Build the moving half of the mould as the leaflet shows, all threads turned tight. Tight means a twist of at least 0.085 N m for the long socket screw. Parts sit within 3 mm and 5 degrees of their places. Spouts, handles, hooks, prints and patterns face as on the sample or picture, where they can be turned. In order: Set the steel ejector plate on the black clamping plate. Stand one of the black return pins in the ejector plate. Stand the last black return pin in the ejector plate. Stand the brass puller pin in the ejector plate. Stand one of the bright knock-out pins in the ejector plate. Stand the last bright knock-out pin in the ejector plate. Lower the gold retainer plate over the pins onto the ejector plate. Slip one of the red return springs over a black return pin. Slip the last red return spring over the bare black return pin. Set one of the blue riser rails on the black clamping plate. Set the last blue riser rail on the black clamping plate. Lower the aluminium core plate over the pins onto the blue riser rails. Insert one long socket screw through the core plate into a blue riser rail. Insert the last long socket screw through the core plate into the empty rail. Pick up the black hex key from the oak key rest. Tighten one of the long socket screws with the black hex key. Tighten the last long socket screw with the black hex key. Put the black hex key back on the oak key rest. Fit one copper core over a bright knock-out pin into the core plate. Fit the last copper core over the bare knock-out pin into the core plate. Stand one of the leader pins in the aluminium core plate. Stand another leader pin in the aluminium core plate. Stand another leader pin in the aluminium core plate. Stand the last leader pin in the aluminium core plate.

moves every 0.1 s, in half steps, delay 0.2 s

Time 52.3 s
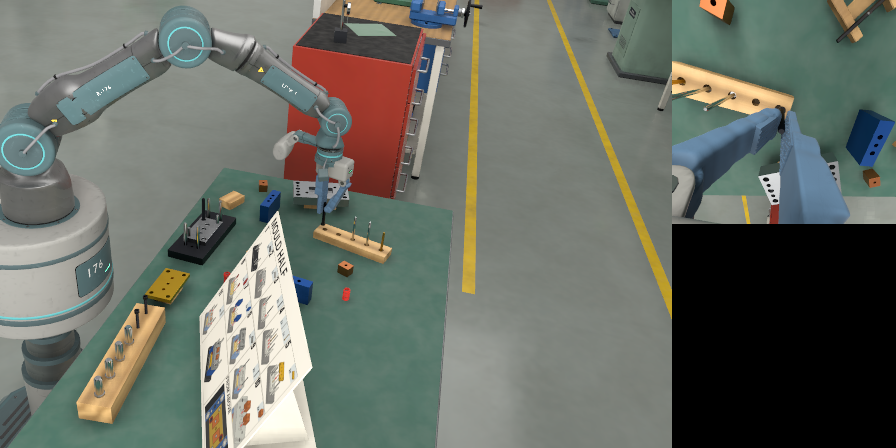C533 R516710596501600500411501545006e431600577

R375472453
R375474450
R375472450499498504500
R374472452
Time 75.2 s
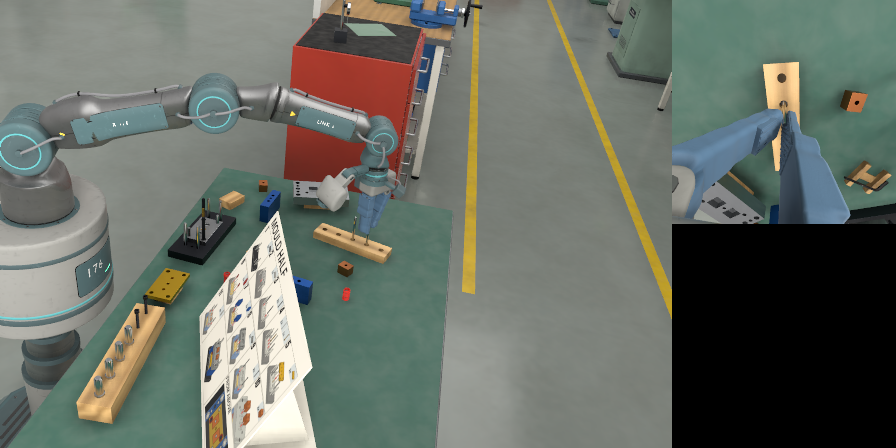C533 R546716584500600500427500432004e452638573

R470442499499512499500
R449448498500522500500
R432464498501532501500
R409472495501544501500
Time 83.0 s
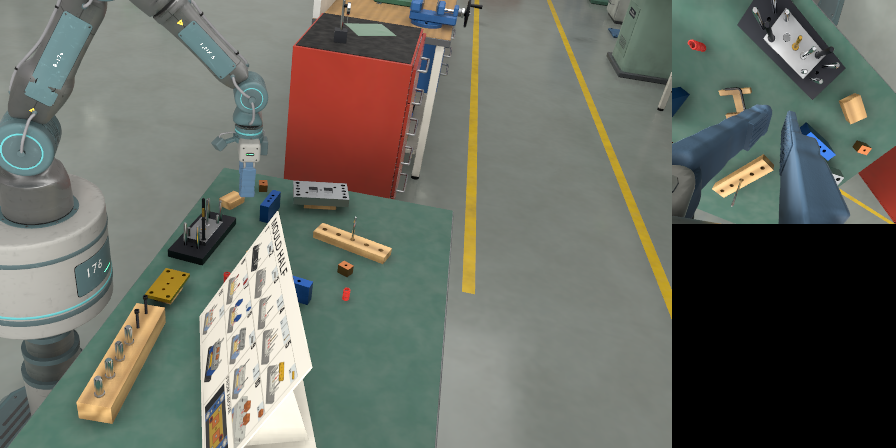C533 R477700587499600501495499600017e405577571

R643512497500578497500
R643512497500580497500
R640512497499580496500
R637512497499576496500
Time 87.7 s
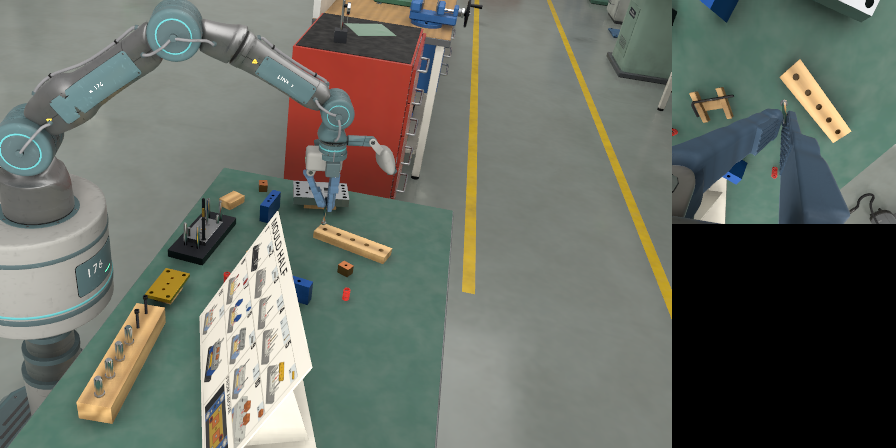C533 R513702582503600501600497501004e425592570

R358476482500556503500
R358476482500554503500
R360476480500554503500
R358474479500554503500
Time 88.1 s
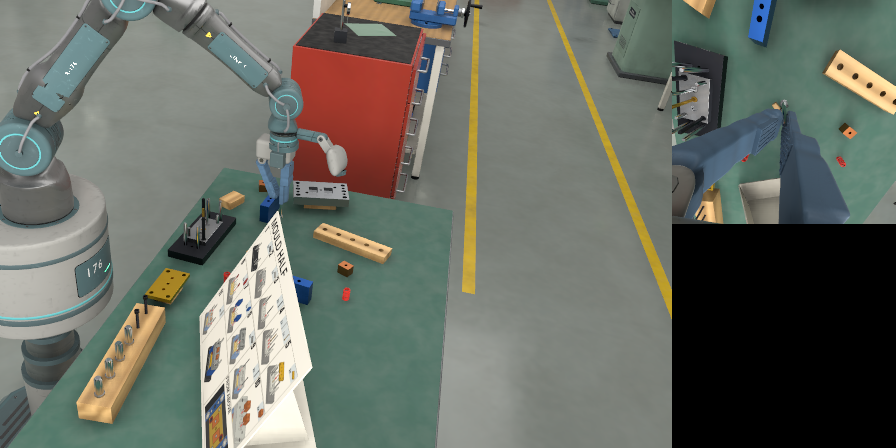C533 R485698579503600501593498463004e404576568

R360476480500554503500
R371478483500550503500
R388482486499544504500
R421486490499532504500
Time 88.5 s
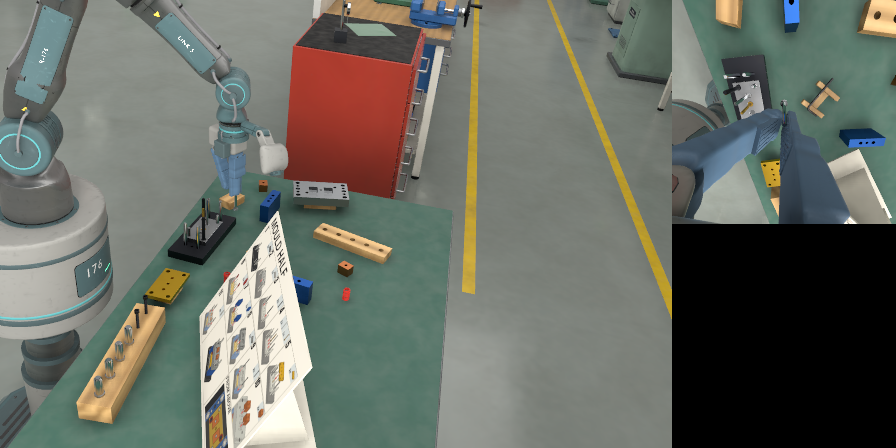C533 R457693575503600501573498431004e381567565

R450490493500520503500
R476494496
hold
hold
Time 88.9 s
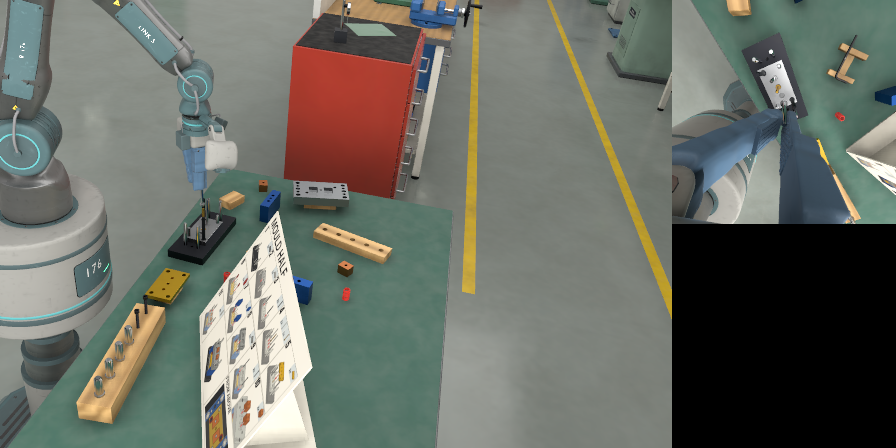C533 R443691573502600500557499418004e371564563

hold
hold
hold
R499498501
hold
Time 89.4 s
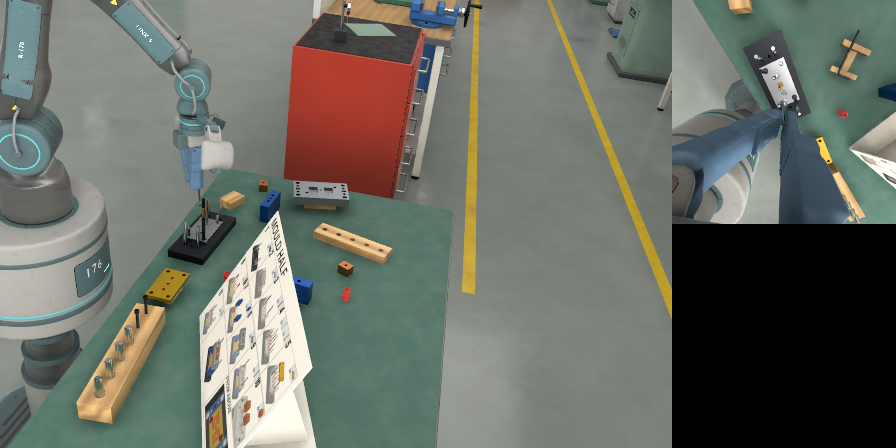C533 R442691573502600500557499418004e371564563

R500498500
hold
hold
hold
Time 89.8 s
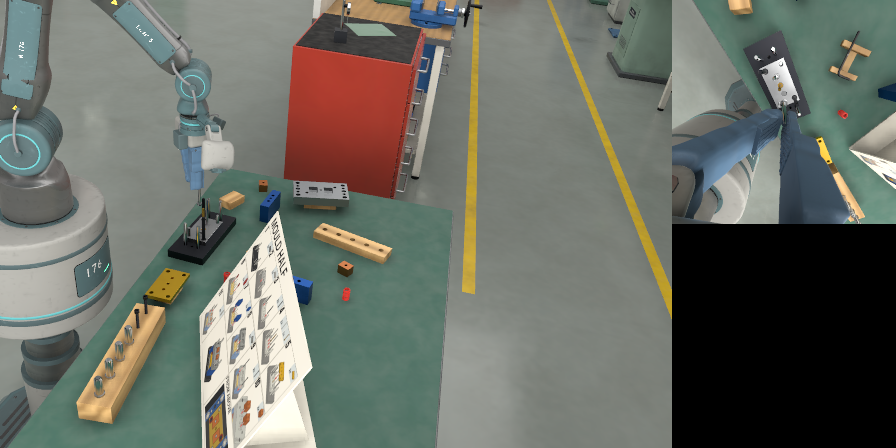C533 R443691573501600500557499418004e371564564

R497506500
R497520500
R499540499
R497556497
R497566497
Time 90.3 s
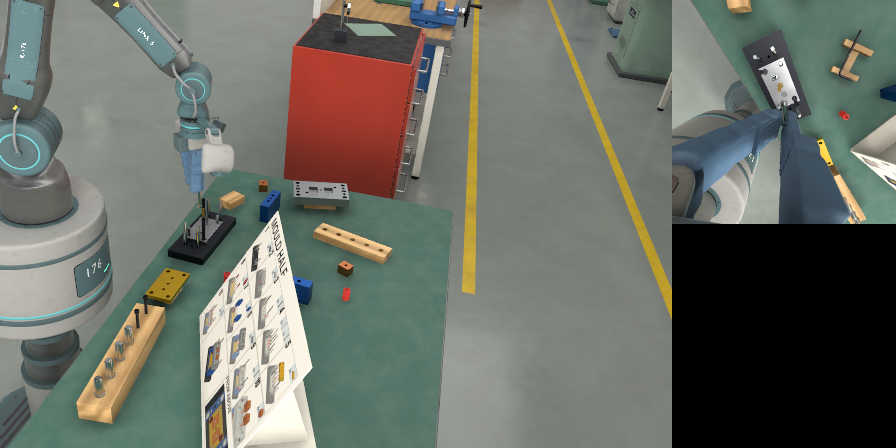C533 R443695573501600500557499418004e375565564

R497564500
R497548500
R497530500
R497512500
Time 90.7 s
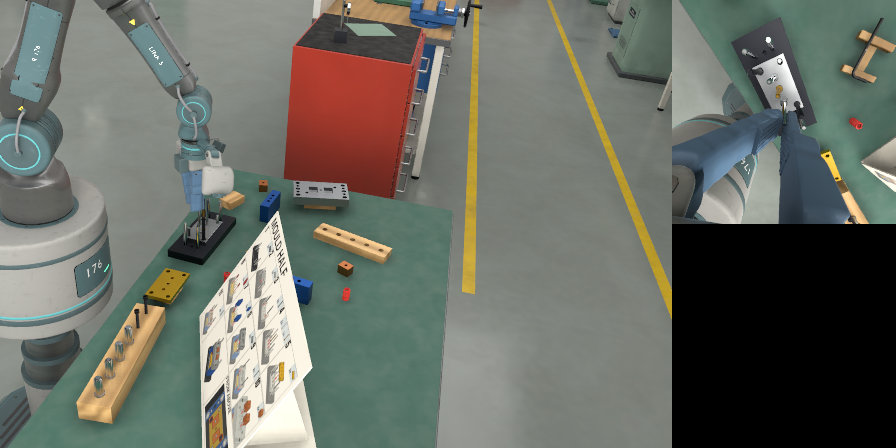C533 R443708573501600500557499418004e386568565

hold
hold
hold
R499498499
R499502499
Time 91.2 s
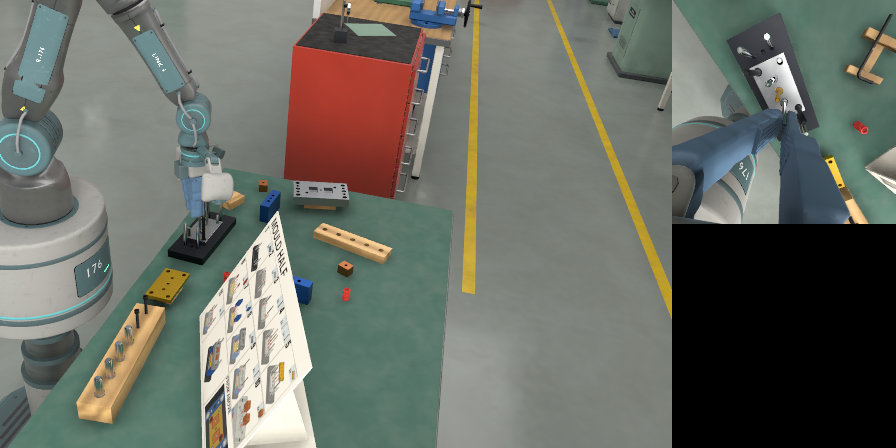C533 R443710573502600500557499418004e387569566

R499504499
R497506500
R497504500
R497506500
R499506499
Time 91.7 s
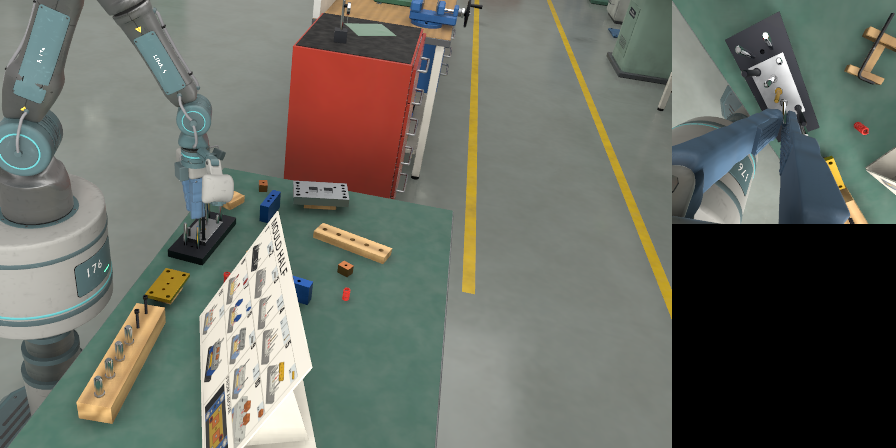C533 R443711573501600500557499418004e389569566

R499506499
R497504500
hold
R497500500
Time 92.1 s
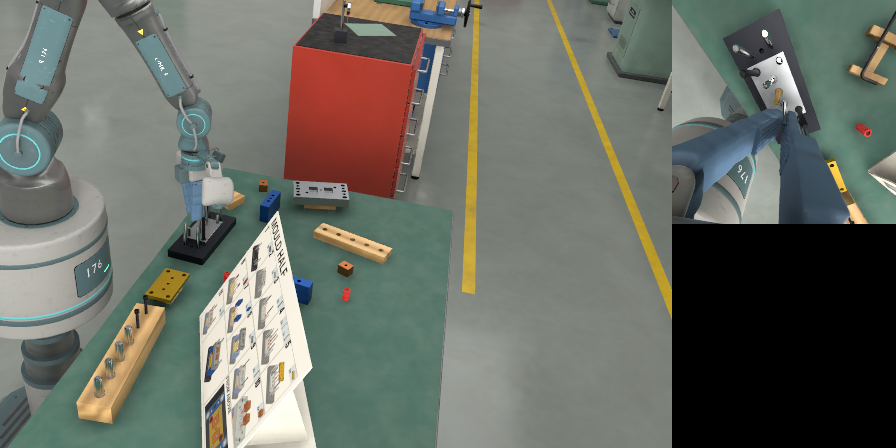C533 R443713573502600500557499418004e390570566

R499498499
hold
hold
R497498500
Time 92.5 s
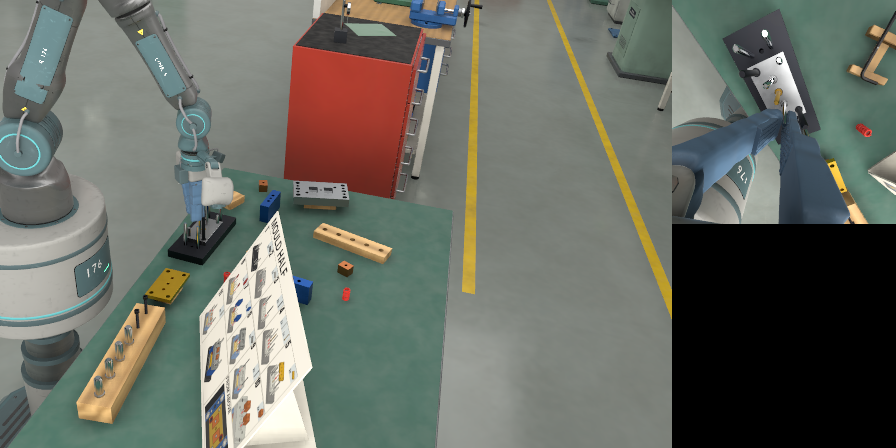C533 R443713573502600500557499418004e390570566

hold
hold
R497498500500500500510
R497498500500500500506
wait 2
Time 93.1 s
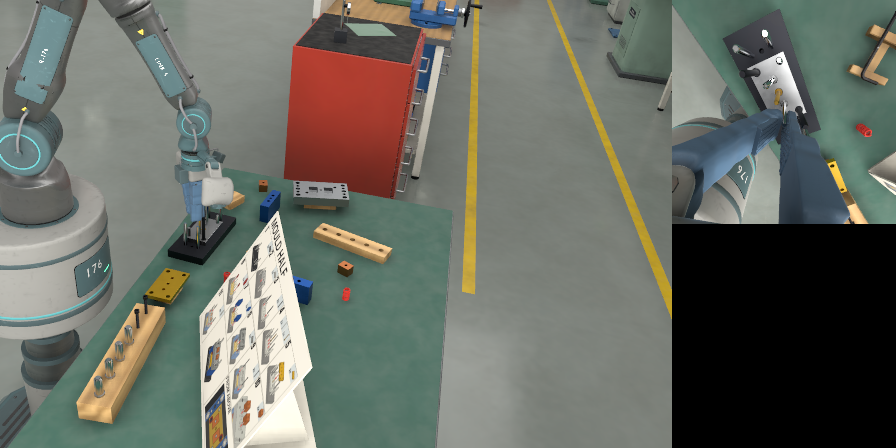C533 R443713573502600500557499418004e390570566

hold
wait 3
R499484499
R500468497
R499456496501498499500
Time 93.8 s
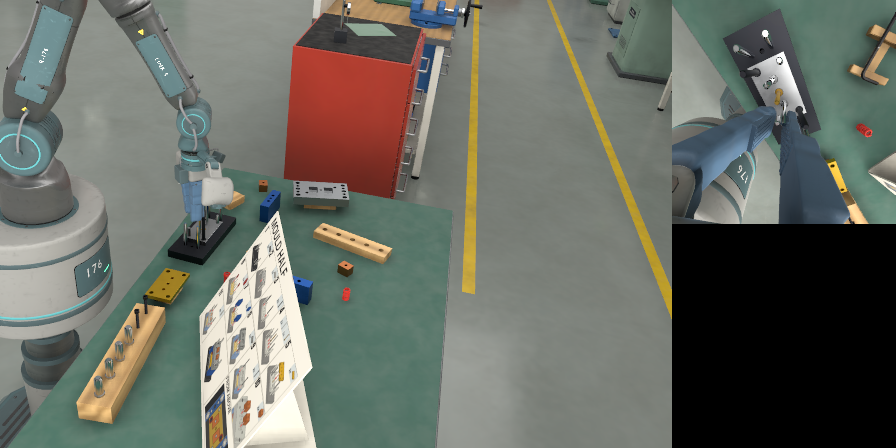C533 R443713573501600500557499418012e389569566

R497456494500490500540
R494472489499474499540
R494492480499456499540
R491504472499436499540
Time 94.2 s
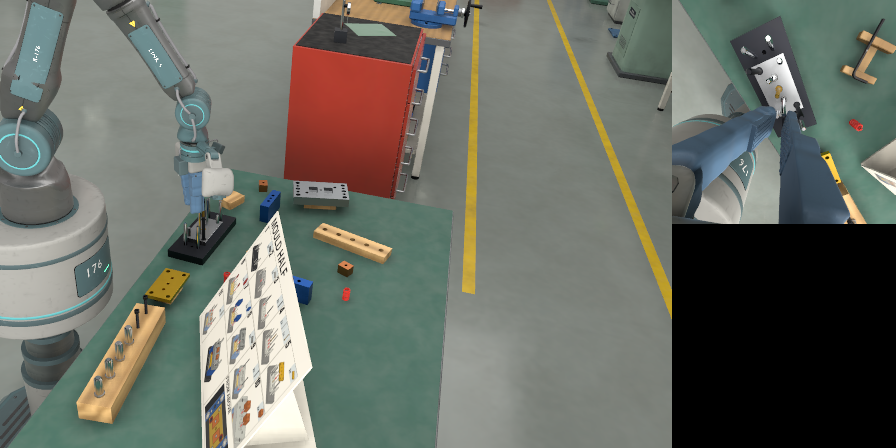C533 R443705572502600500561499421012e382567565

R490506468499424499533
R487506465499418499500
R488506463499416496500
R490506465499416496500
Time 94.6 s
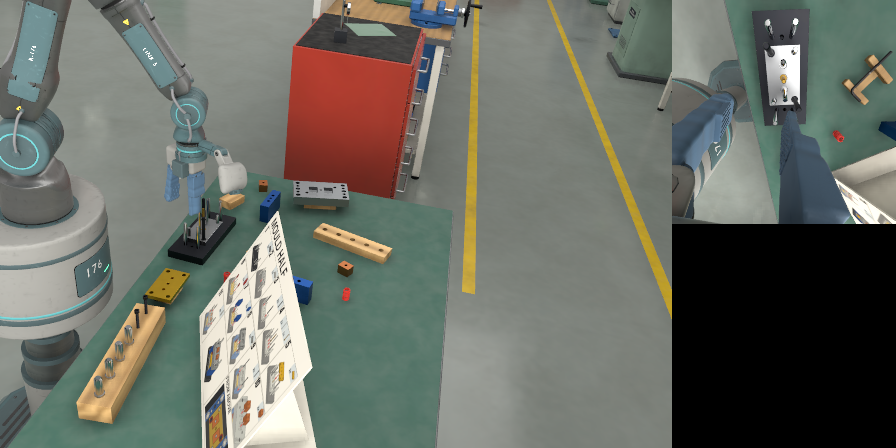C533 R441706567503600500590497455071e381567563

R488506466500420497500
R490506468500422497500
R490506468500424497500
R488506469500424497500
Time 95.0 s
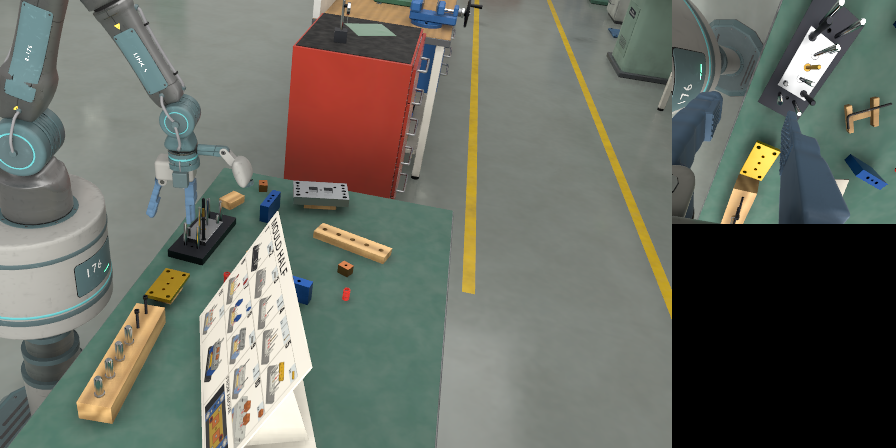C533 R439707560505600502599495511071e381567560

R488506469500424497500
R490506468500424497500
R490504468501426499500
R488504469501424499500
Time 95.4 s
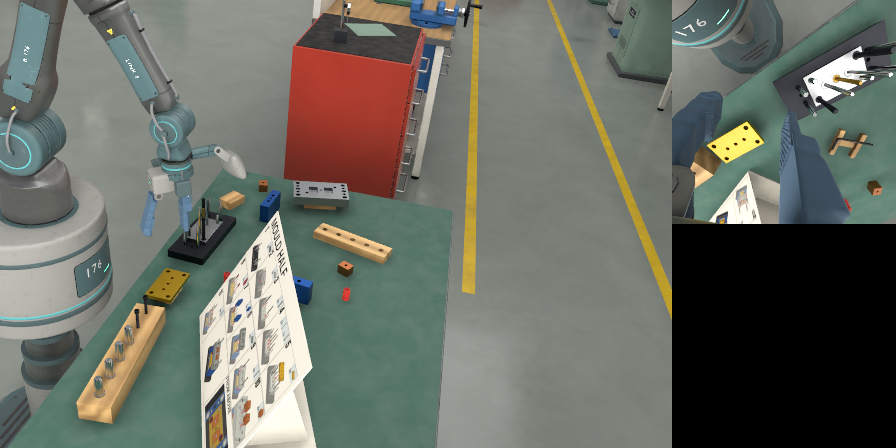C533 R438709553505600504580493560071e381567557

R488506469501422499500
R487506468501420499500
R488506466501418499500
R487506465501416499500
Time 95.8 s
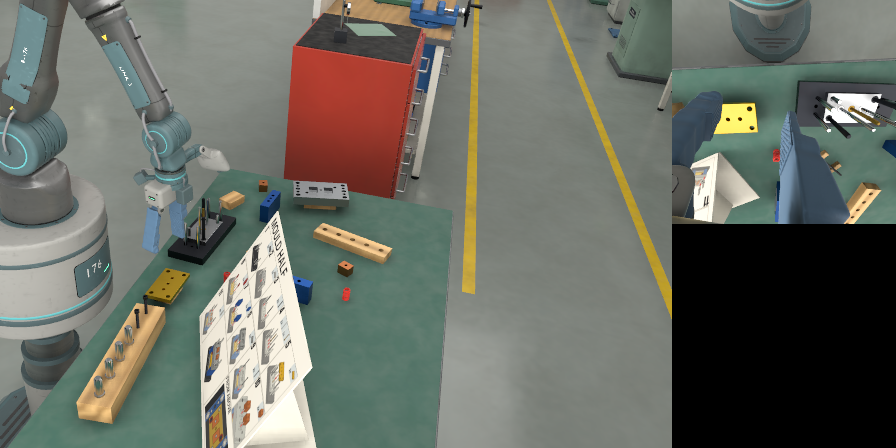C533 R436710547504600507538492592071e383567554

R487508465501414501500
R487508465501412501500
R488506463501412501500
R485506463501414501500
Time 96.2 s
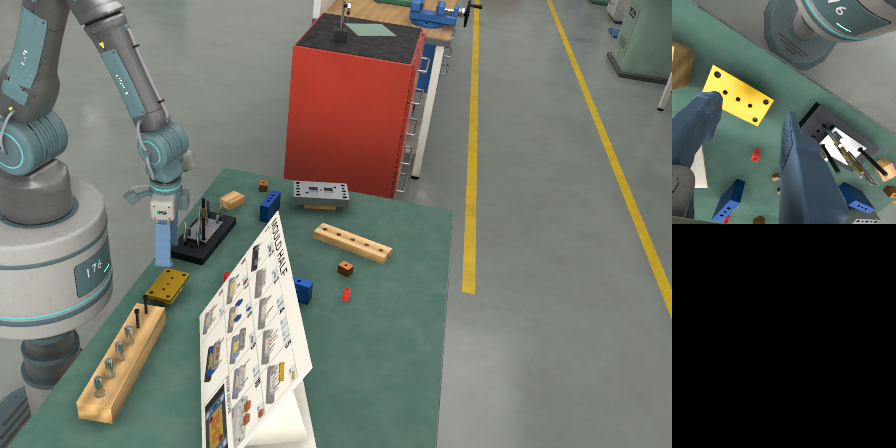C533 R434712540499600509480491597071e386569550

R485506463501414501500
R485508463500414503500
R485508463500416503500
R488506469499426501500
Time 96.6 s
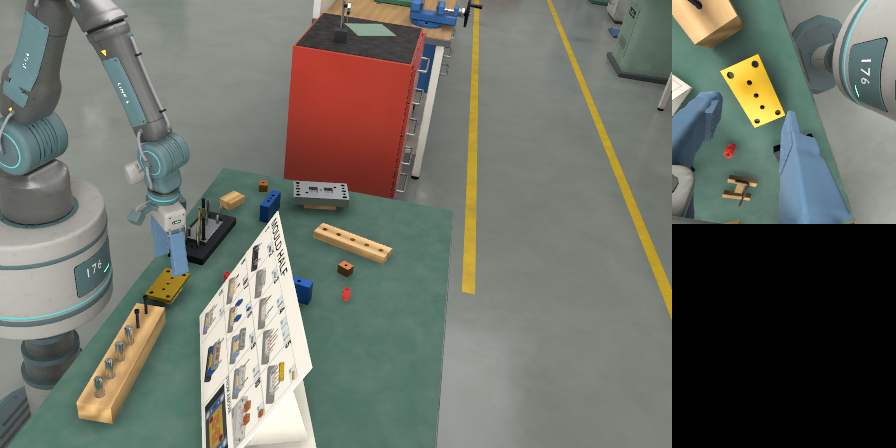C533 R431714532493599508427489568071e389570546

R491506475499442501500
R493512485499462501500
R496520493499480501500
R499516499
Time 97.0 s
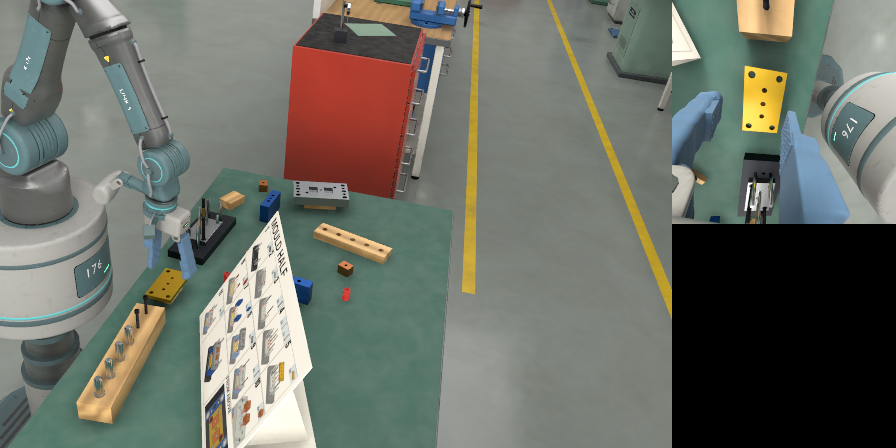C533 R429716526489599503404488527071e392572544

hold
hold
hold
R496508501
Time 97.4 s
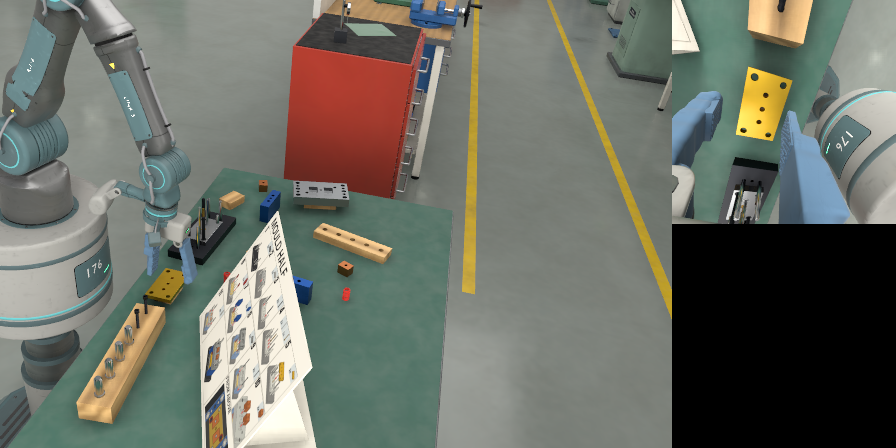C533 R429719525488599502403488522071e394573543

R496520501500502500500
R497532503
R499534501
R499526501
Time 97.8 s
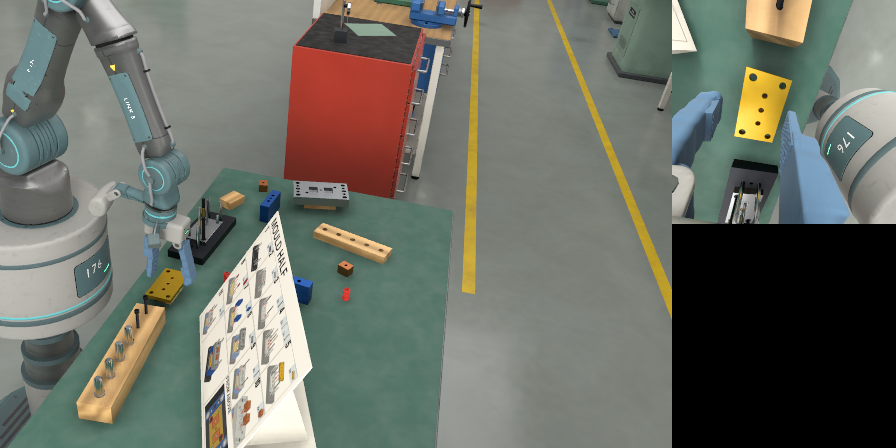C533 R429721525488599503403488523071e397575542

R497514500
hold
R499500501
hold
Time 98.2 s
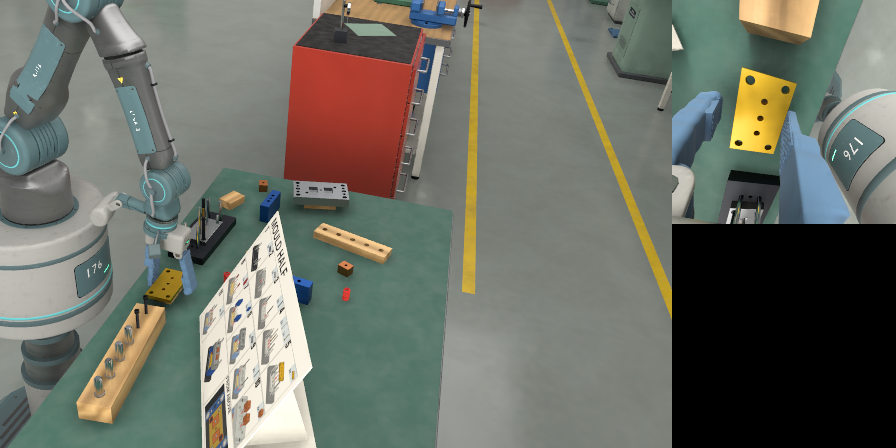C533 R429726525488599503403488523071e401577540

R499498501500500500460
R499498501500500500460
R499498501500500500460
R499498501500500500460
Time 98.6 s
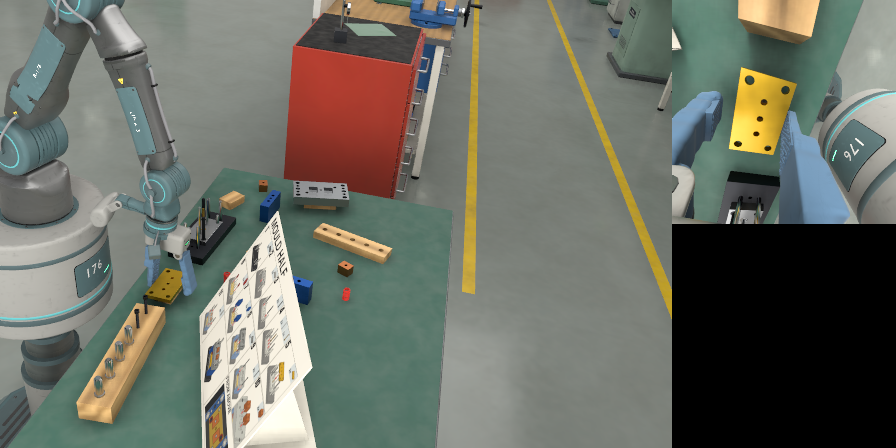C533 R429726525488599503403488523057e401577540

R499498501500500500490
R499498501500500500490
R499498501500500500490
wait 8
R499484504
R500468508
R505442530
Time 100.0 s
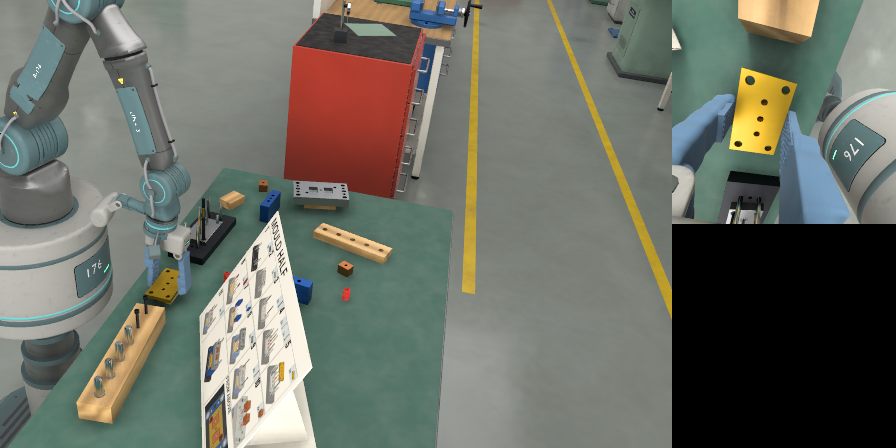C533 R429726525488599503403487523058e400576540

R509424556
R514420592500502497500
R518426616
R523432628501502499500
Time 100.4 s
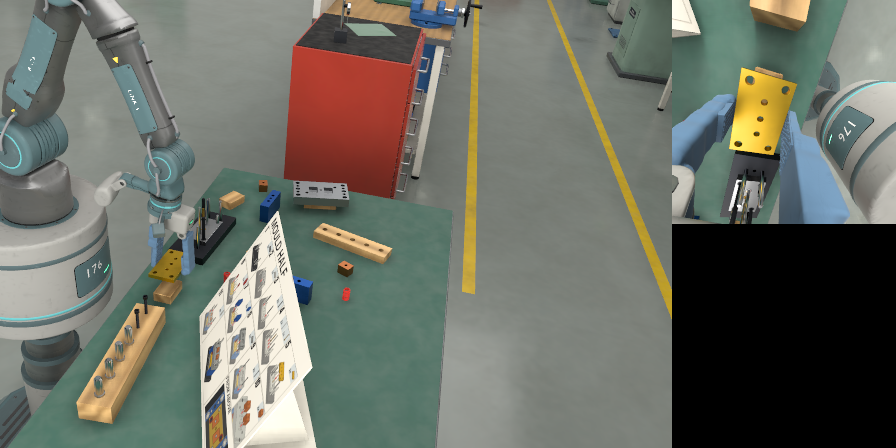C533 R431713536488599502404488523058e389570550

R524434630503502500500
R523440631503504500500
R523450631
R520478620503502500500
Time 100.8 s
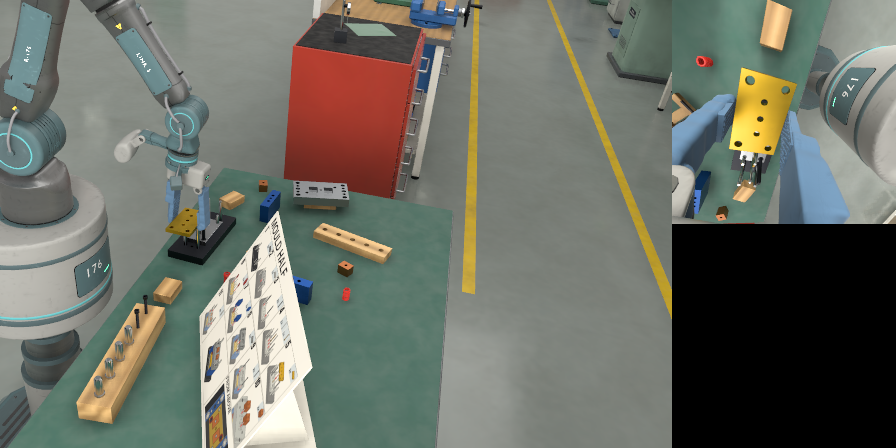C533 R435701561488599502404488525058e380566561

R515506599
R511526561
R505528527
R500518506
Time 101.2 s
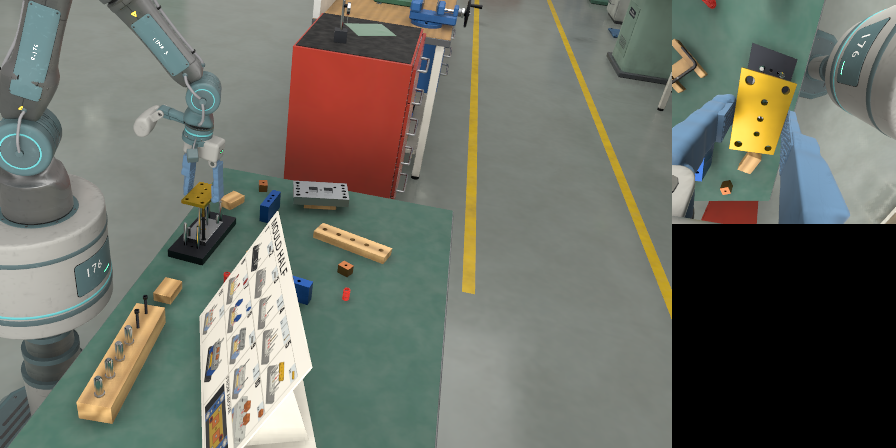C533 R439701581487599502404487526058e384567567

hold
hold
hold
hold
